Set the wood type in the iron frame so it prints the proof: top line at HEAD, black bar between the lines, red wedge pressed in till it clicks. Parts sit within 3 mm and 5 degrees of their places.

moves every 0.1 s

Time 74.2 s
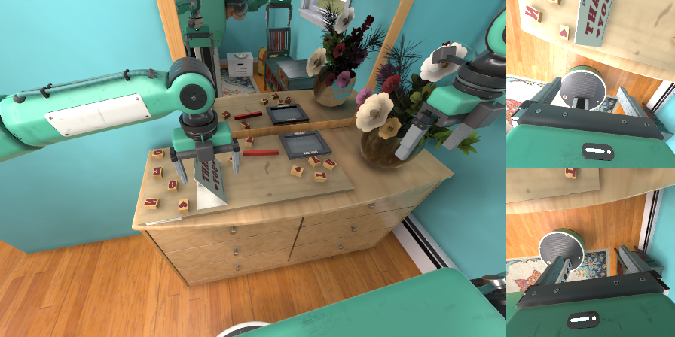C546 R588567330499600500597501525110e653518256 L476589334499600501597501525110e390543298 E485545

R502500496e489481516 L499501498
B501497496
B504491486
R503500497 B507482472
B510472458
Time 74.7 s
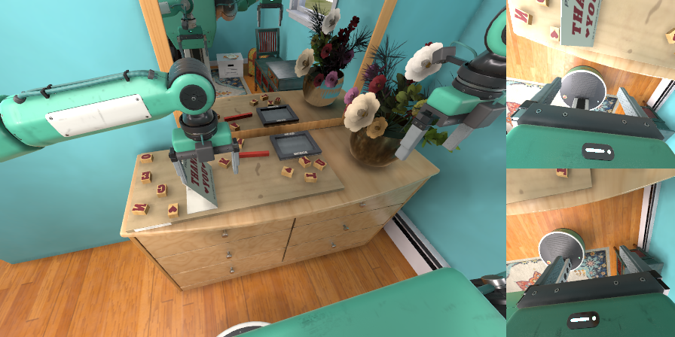C546 R589566330499600500597501525110e652516257 L476589334500600501597500525110e388543296 E485545

B513463446
B515457438
B515453431
B516450425
B516450424
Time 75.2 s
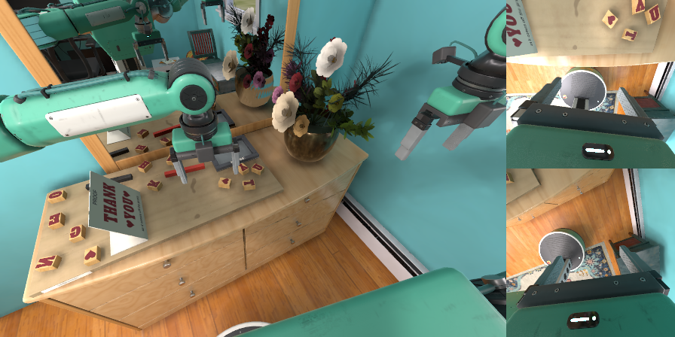C546 R588567330499600500597501525110e650516258 L476589334499600501597500525110e386543294 E485545

B516450425
B515452430
B515457437
B513464447
B510472458
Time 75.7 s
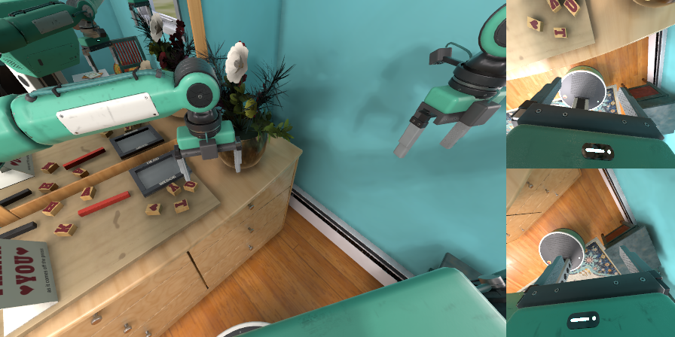C546 R589568333498600499597502525110e651516260 L477590337499600500597501525110e389543298 E485545

R499497493 B507481471
R500498494 B503491486
hold
hold
Re495494515
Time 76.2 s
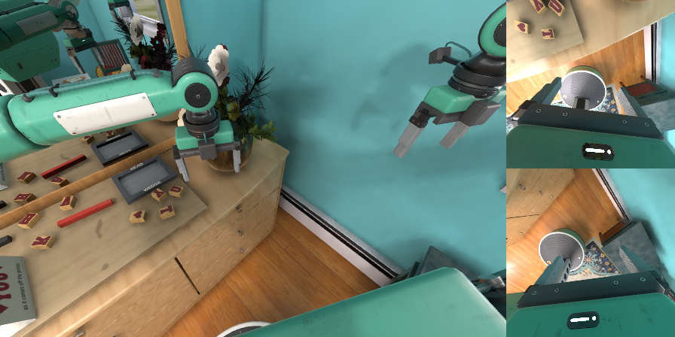C545 R590566334499600500597501525110e655516261 L478589337500600501597500525110e394543303 E485545

hold
hold
hold
hold
hold
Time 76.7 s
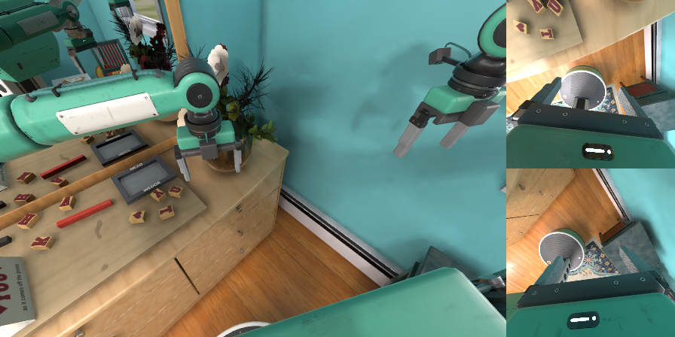C545 R590567334499600500597501525110e655517261 L478589337499600501597500525110e394543303 E485545

hold
hold
E504500
E521500
R503501498 E549499
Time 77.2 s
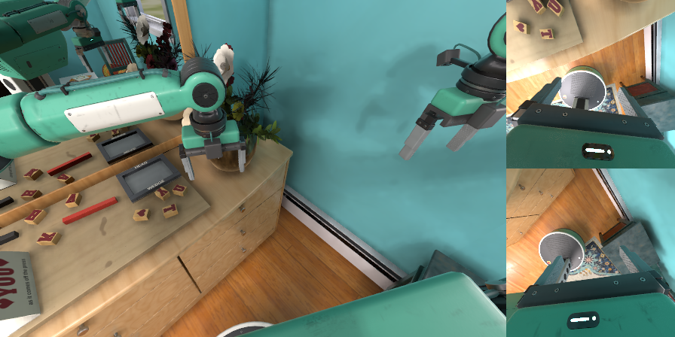C545 R594567330499600500598501521110e656517254 L482589338499600501598500521110e397543308 E488545

E583498
E614498
E637497
E648497
E645497
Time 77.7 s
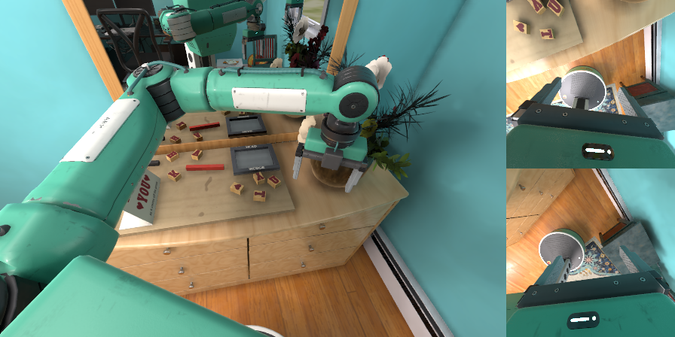C545 R635567254499600500591501459110e640517157 L550589328500600501591500459110e463544354 E524544

E630498
E602498
E567499
hold
hold
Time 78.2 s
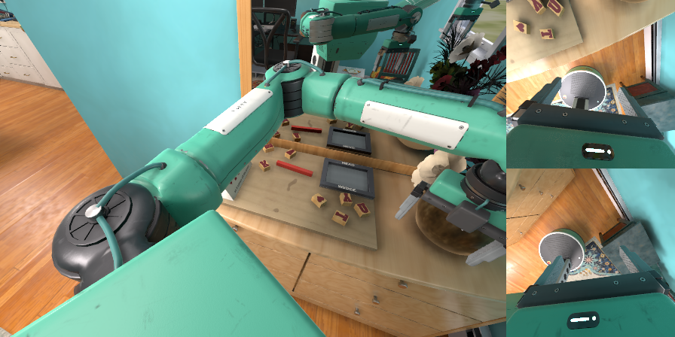C544 R632567195499600501565501424110e595518104 L587590297500600501565500424110e520544358 E550544

hold
hold
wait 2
L498500501500500500460
L495500506500500500460
R499501495 L487501517500501500460
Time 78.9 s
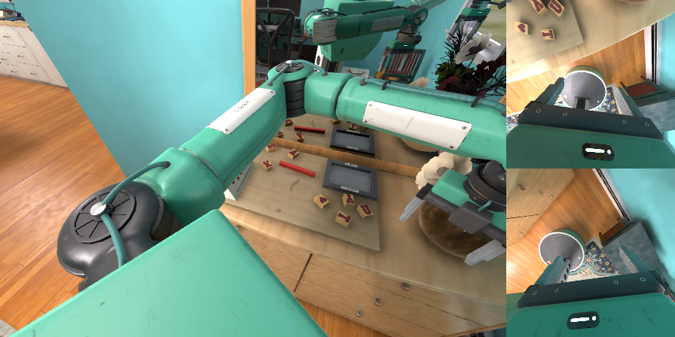C544 R632567193499600501564501423110e594518104 L587590298500600501564500423089e519544359 E550544

L479501528500502500465
L471500541500502500500
L466500549500503500500
L463500552500503500500e438509526
L462501553500503500500e435508522
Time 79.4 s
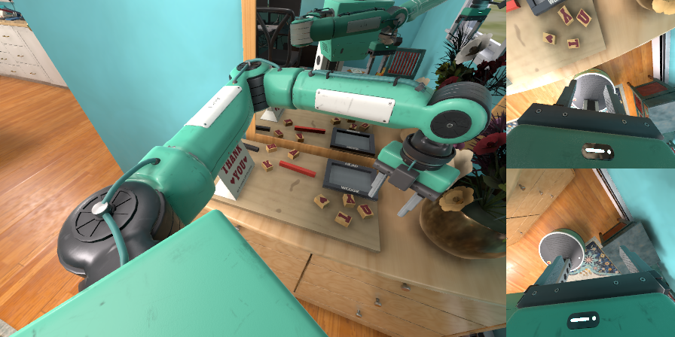C544 R632567193499600501564501423110e594518103 L572590320501600501560500420054e496547371 E550544

L462500554500503500500e435507517
L463500554500503501500
L463500553500503501500
L463501554501502500500
L463502554501502500500
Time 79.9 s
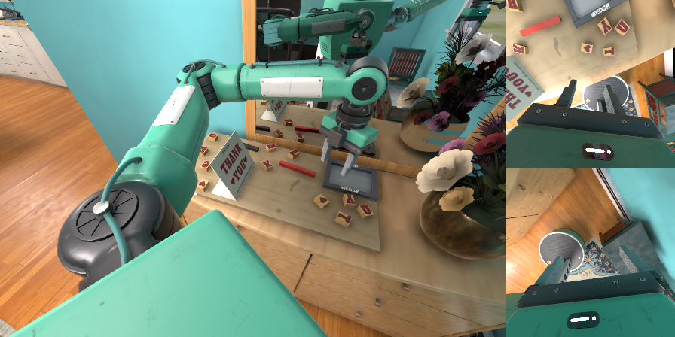C544 R632567193499600501564501423110e594518103 L552590350501600500556500417054e464550377 E550544

L463506554500503500500e450507497
Re506485512 L463520554500503500500
L463534555501503500500
L463550554501503500500
L464561553501503500500
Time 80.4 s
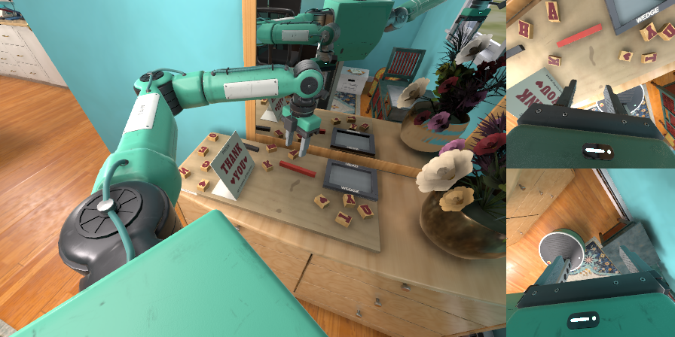C544 R632567193499600501564501423110e594517103 L532604380501600500551500414054e438555374 E550544

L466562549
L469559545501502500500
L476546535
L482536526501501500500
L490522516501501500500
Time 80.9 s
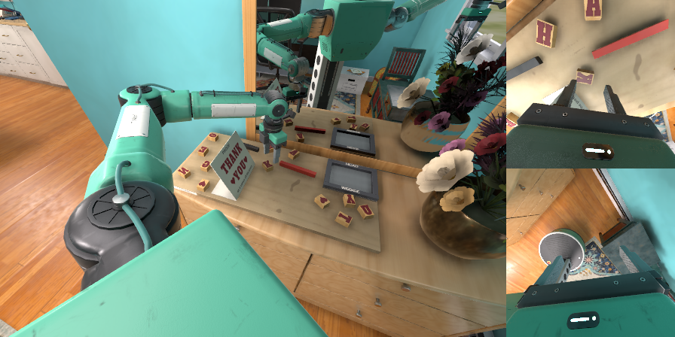C545 R632567193499600501564501423110e594517103 L518631402500600500549500413054e428562370 E550544

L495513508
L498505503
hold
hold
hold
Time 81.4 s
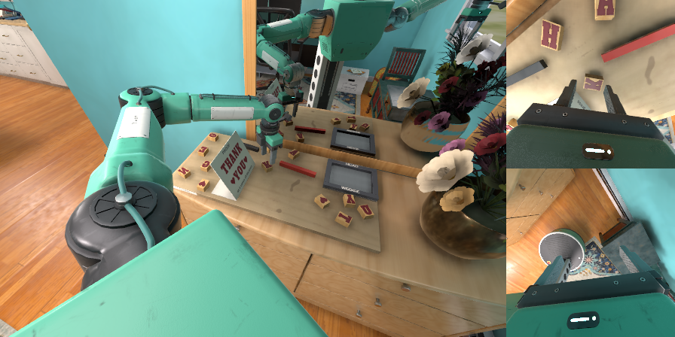C545 R632567193499600501564501423110e594517103 L516635405500600500548500412054e428562370 E550544

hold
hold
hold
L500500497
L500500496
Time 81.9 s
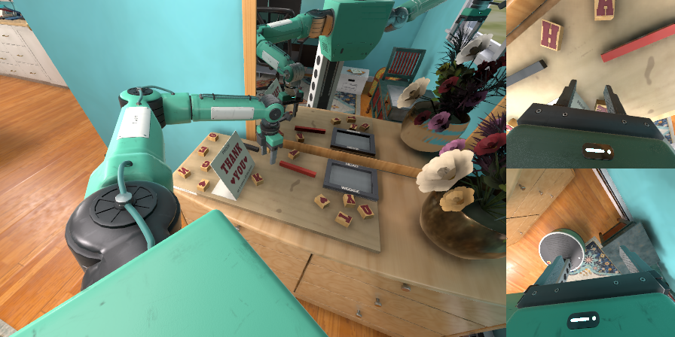C545 R632567193499600501564501423110e594517103 L516635405500600500548500412054e428562370 E550544

hold
hold
hold
L498495495
L495491489
L489493478500501500500
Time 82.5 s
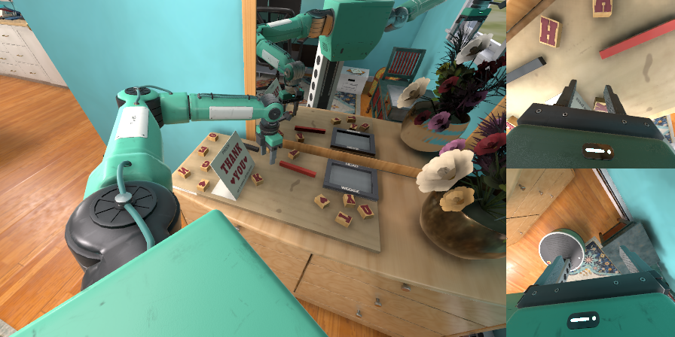C545 R632567193499600501564501423110e594517103 L515633402500600500548500412054e426562369 E550544

L482499468
L479503464
L480505465499501500500
L486505474
L491504482
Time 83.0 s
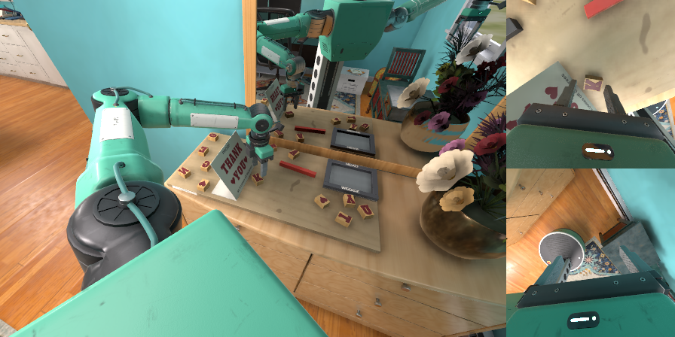C544 R632567193499600501564501423110e594517103 L506634387500600500546500411054e415560364 E550544

L496502490
L498501495500500500500
hold
hold
hold
L500502499
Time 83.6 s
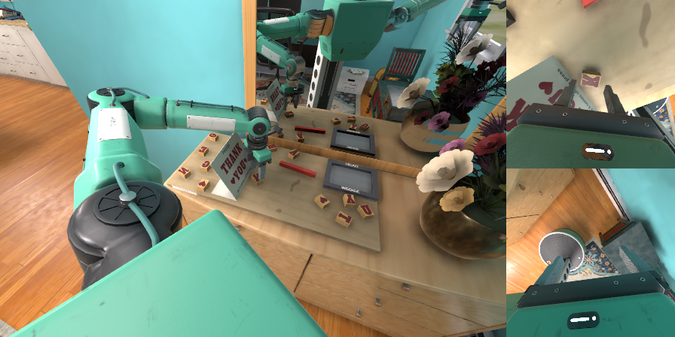C544 R632567193499600501564501423110e594517103 L505635385500600500546500411054e414560363 E550544

L500504499
L500509498
L500513498
L500514499
L500512499
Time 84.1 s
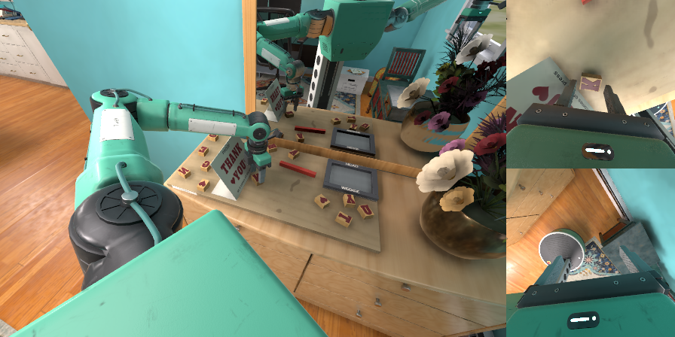C544 R632567193499600501564501423110e594517103 L505640385500600500546500411054e415561364 E550544

L499508499
L499505498
hold
hold
L501500499500500500479
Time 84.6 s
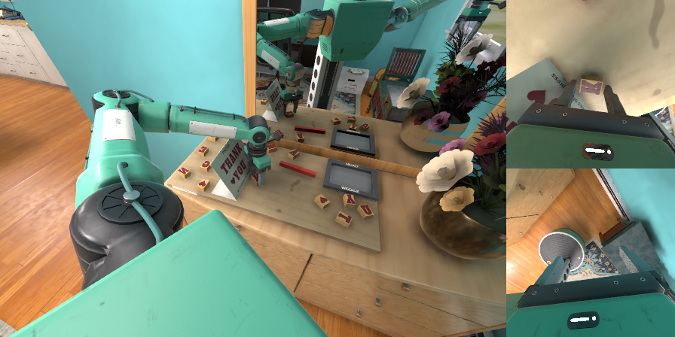C544 R632567193499600501564501423110e594517103 L505642385500600500546500411054e415562364 E550544

hold
hold
hold
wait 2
L500493498500500500490
L500486498
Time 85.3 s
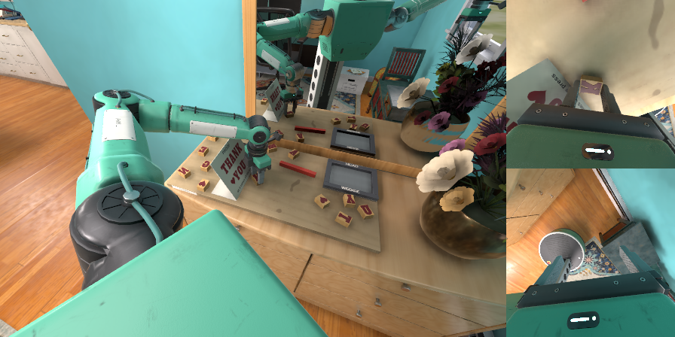C545 R632567193499600501564501423110e594517103 L505641385500600500546500411041e415561364 E550544

L500479498500499500500e504495503
L502476499500497500500
L511477501500491500500
L522483503500483501500
L536491506500471501500
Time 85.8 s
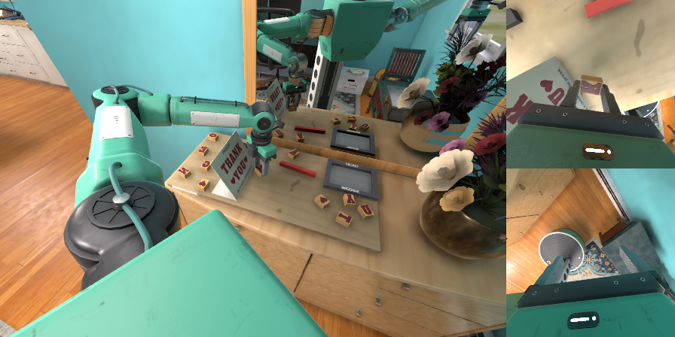C544 R632567193499600501564501423110e594517103 L510630386500600500558500418041e418560366 E550544

L546497507500462500500
L552500508500457500500
L554500509500455500500
L555500510500454500500e561508515
L555500509501454500500
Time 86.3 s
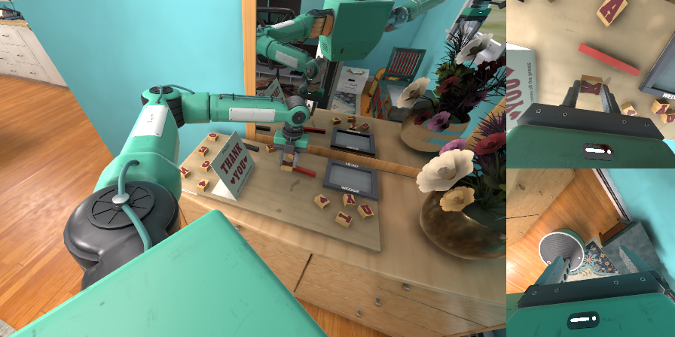C544 R632567193499600501564501423110e594517103 L536629391500600499598500481041e443563374 E550544

L556499510501454500500
L555499509501453500500
L554499509500454500500
L554499509500455500500e563505496
L551501509501457499500
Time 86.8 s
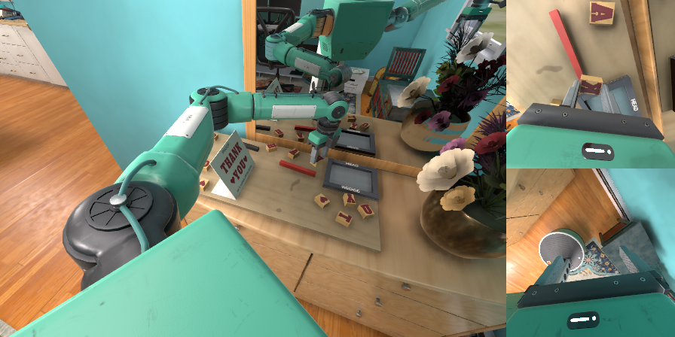C545 R632567193499600501564501423110e594517103 L565629396499600499579501561041e473565376 E550544

L545502508502462499500
L534504506501470500500
L525504504500478500500
L516504502500485499500
L509503501501492499500
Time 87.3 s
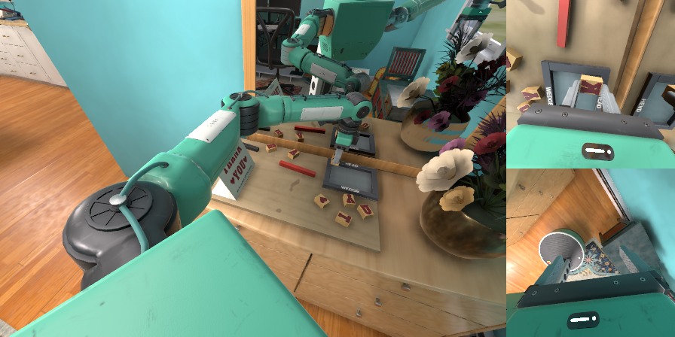C545 R632567193499600501564501423110e593517103 L582631399500600500540500592041e491567372 E550544

L504502500501496500500
hold
hold
hold
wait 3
L498500498
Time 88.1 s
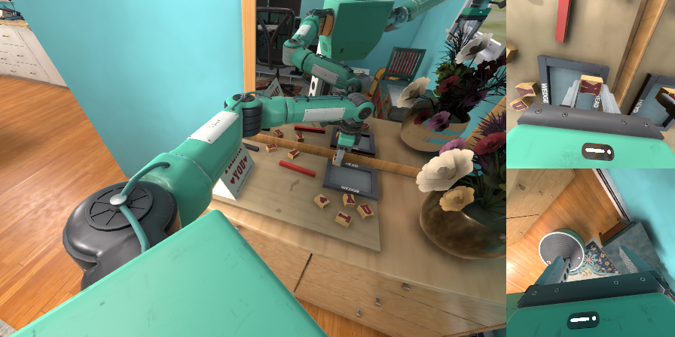C545 R632567193499600501564501423110e593517103 L584632400500600500537500593041e493567371 E550544

hold
hold
hold
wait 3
L501500497
L502501496
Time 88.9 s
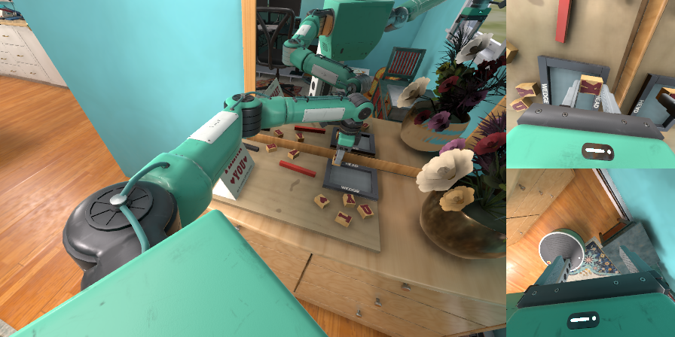C545 R632567193499600501564501423110e593517103 L584632399500600500537500593041e493568372 E550544

L503502496
L502503496500499501500
L501506497
L500509498
L500512498
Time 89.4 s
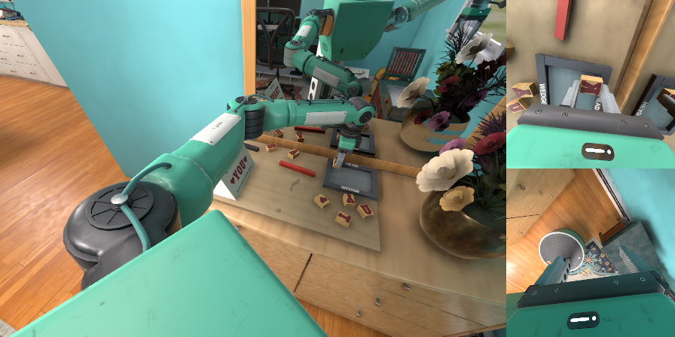C544 R632567193499600501564501423110e593517103 L585635399499600500536500593041e494569371 E550544

L499512498
L499511499
L498509500
L499506500
L499504500
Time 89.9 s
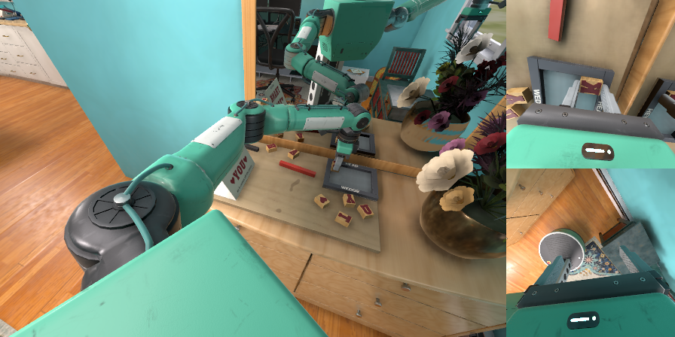C544 R632567193499600501564501423110e593517103 L584640399499600500536501593041e495572370 E550544

hold
hold
hold
L499501500501500500510
L499501500501500500508
hold
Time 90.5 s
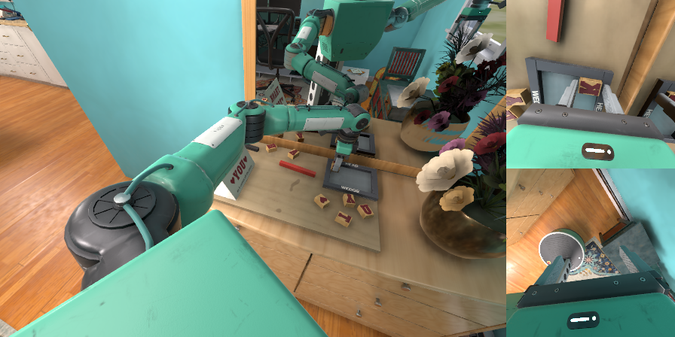C545 R632567193499600501564501423110e593517103 L584641400499600500536500593049e495572370 E550544

hold
hold
hold
hold
hold
L500492498e510497497
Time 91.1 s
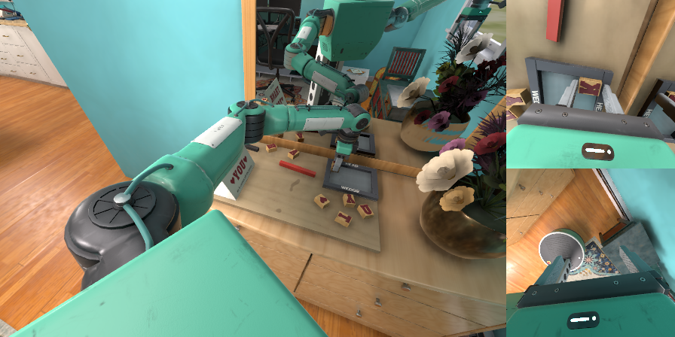C545 R632567193499600501564501423110e593517103 L584641400499600501536500593049e495572370 E550544

L499483498
L498470498
L495461498500501500505
L486451500500505500500
L473446502500509500500
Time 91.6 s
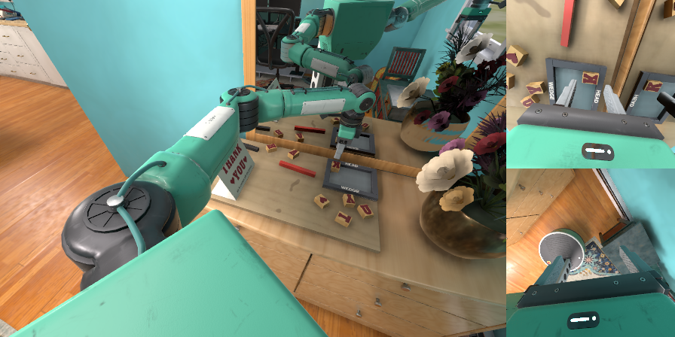C544 R632567193499600501564501423110e593517103 L580621400499600501541499591054e490564373 E550544

L457445505499514500500e464478509
L444447507499519500500
L436454507500522500500
L433463506500523500500
L433475506499523501500
